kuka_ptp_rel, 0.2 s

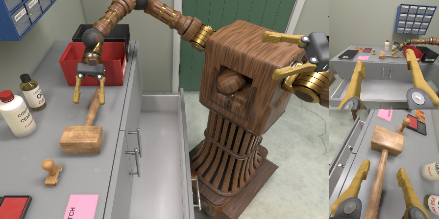R joints 140 45 34 88 -30 -35 139, 606 -268 883, 55 48 -68, 71 -70 7, 69. L joints 149 81 89 136 -77 -40 -129, 332 180 1126, 70 -71 -7, -66 -68 31, 100. Torso joints 143. Camera 876 367 1429, -52 -52 -68, -71 71 0

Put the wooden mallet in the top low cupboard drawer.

R: PTP_REL {A1 -3.20, A2 -0.52, A3 0.08, A4 -0.03, A5 0.57, A6 2.96, A7 -1.54}
R: GRIP(62.0)
